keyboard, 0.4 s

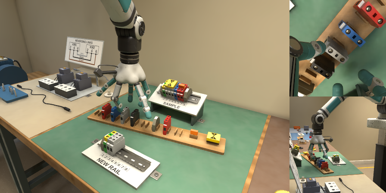R -57 296 602, -5 100 2, 61 2 79, 66, tips 0 -41 147, 113 -36 129, 24 34 147, -24 33 147, -112 -37 129. Camera 1220, 0 41 91, 100 1 0

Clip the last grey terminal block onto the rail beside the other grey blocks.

> a1 f13
